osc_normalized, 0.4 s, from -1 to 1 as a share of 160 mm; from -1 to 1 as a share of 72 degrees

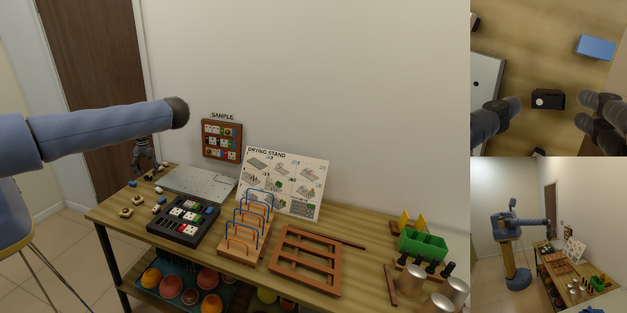R 702 184 57, -2 0 -100, -50 87 1, 63, tips 0 -43 177, 15 42 178, -15 42 178. Base. Camera 167 -915 738, 69 57 -45, 65 -76 2

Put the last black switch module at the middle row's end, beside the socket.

[0.000, -0.002, -0.099, 0.001, 0.004, 0.004, 0.35, 0.000, 0.033, 0.001, 0.000, -0.025, 0.000, 0.000, -0.031, 0.001, 0.000, 0.000, 0.000]
